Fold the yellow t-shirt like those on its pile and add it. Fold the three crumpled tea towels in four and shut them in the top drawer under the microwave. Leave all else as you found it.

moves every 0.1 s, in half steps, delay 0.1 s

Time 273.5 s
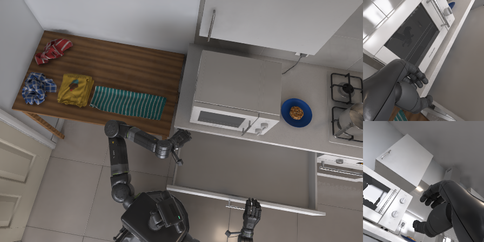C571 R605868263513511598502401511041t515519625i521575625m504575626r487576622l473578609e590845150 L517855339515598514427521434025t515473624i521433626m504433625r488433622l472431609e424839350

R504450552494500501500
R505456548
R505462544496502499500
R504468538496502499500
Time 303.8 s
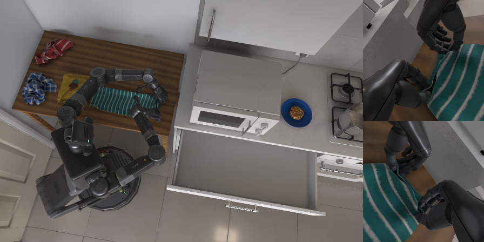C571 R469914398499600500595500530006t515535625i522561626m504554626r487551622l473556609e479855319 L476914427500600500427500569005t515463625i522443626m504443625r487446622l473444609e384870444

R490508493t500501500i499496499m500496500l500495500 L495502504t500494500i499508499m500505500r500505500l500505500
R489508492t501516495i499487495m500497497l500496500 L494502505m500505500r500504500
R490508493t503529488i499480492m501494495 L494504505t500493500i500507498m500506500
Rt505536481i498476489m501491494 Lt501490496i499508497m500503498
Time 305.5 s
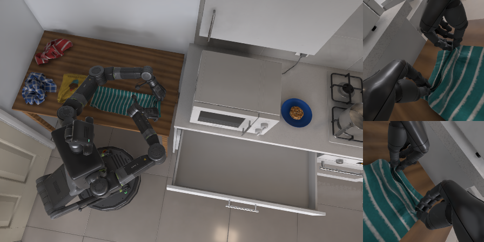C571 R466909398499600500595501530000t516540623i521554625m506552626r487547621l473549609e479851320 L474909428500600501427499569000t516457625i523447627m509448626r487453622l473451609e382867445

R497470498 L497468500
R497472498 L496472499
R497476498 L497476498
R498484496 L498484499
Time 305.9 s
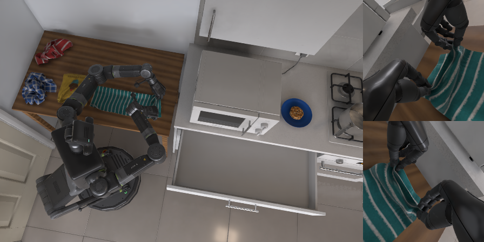C571 R466903398499600500595501530000t516540623i521554625m506552626r487547621l473549609e479848319 L473903429500600501427499569000t516457625i523446627m509448626r487453622l473451609e382865445

hold
L500498497
hold
hold
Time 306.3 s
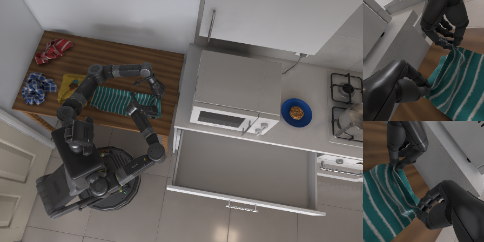C571 R466901397499600500595501530000t516540623i521554625m506552626r487547621l473549609e479847319 L473901429500600500427499569000t516457625i523446627m509448626r487453622l473451609e382864445

hold
R498504499500502500500
R497510500501504498500
R496516502501506496500
R498518503501508496500
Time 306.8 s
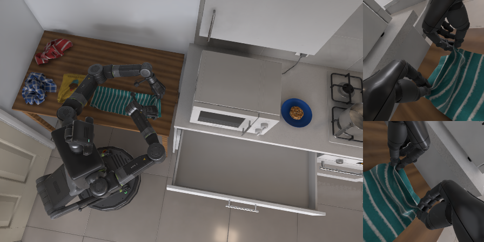C571 R465903398500600500596500529000t516540623i521554625m506552626r487547621l473549609e478848320 L473901429500600501427499569000t516457625i523446627m509448626r487453622l473451609e382864445

R498520503501510496500
R496522505502510497500
R496524505501510496500
R499524504501510496500
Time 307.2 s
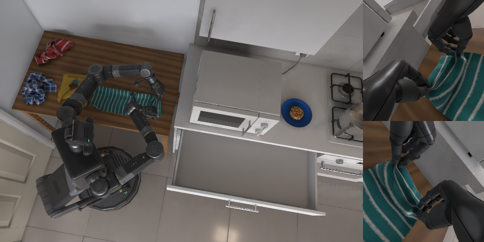C571 R465908399503600501597497522000t516540623i521554625m506553626r487547621l473549609e476851323 L473901429499600501427499569000t516457625i523446627m509448626r487453622l473451609e382864445

R498522503501510496500e488528513
R498520503502508497500e489534512
R496518502502508497500
R497514500501506496500
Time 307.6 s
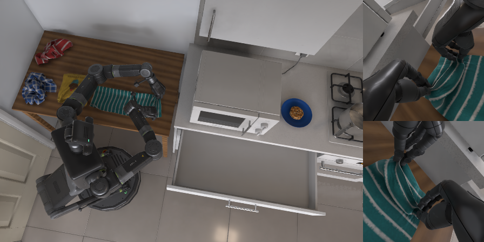C571 R465912401506600501599494516000t516540623i521554625m506553627r487547621l473549609e474856326 L473901429499600500427499569000t516457625i523446627m509448626r487453622l473451609e382864445

R498506499500504497500
R500502497
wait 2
R501500498t504532483i498480491
R504500498t502520490i499489495m499496496r499508502l498507501
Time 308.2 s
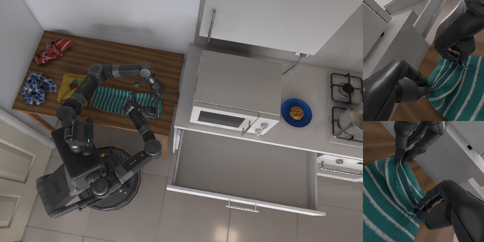C571 R465914401507600501599493513000t516540623i521554625m506553627r487547621l473549609e473858327 L473901429500600501427499569000t516457625i523446627m509448626r487453622l473451609e382864445

R506500499t500496499i499509500m498512500r499517502l497520502
R507500498t499478501i499518500m498522499r499525501l499526500
R507500498t500473502i499524500r500523499
R505498496t499475502i500517500m500514499r501514499
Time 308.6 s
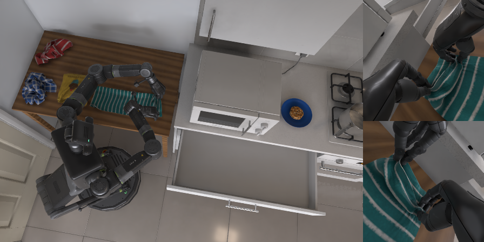C571 R466914401507600501599493513011t516536622i521561625m504564626r486563623l470567611e473858327 L473901429500600501427499569000t516457625i523446627m509448626r487453622l473451609e382864445

R504500498t500481500i500508500r501507499l501507499
R504502498t500485500
R506502499t500489500m500501500
R504502498i500499500
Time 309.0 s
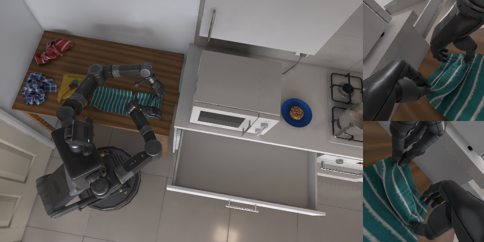C571 R467914401507600501599493513049t515514623i521578625m504578625r487578622l472579609e473857327 L473901429500600501427499569000t516457625i523446627m509448626r487453622l473451609e382864445

R504502498t500495500
R504502498t500497501
R504502498t500499501
R504502498t500502501
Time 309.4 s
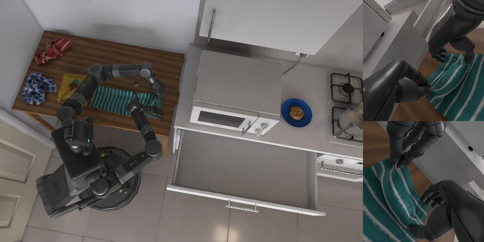C571 R468914401507600501599493513054t515509624i521578625m504578625r487578622l472580609e474857326 L473901429499600500427499569000t516457625i523446627m509448626r487453622l473451609e382864445

R506502499t500504501
R506502499t500506500e500514497
R507502498t500508500e500520497
R507502498t500508500e500520497
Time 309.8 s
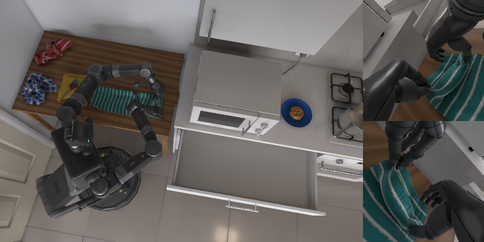C571 R469913402506600501599494513054t515509625i521577625m504578625r487578622l472580609e474858326 L473901429500600500427499569000t516457625i523446627m509448626r487453622l473451609e382864445

Rt501508500
Rt501507500
Rt501506500
hold
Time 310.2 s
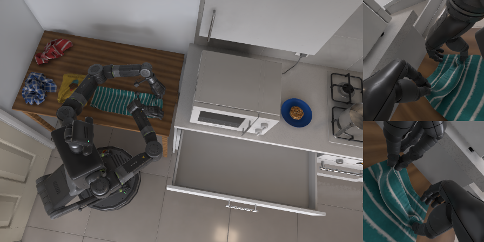C571 R470913402506600501599494513047t515515625i521577625m504578625r487578622l472580609e474860325 L473901429499600500427499569000t516457625i523446627m509448626r487453622l473451609e382864445

hold
R501504498500500503500
R501504498500500507500
R503506500499500509500
R503506500497500510500
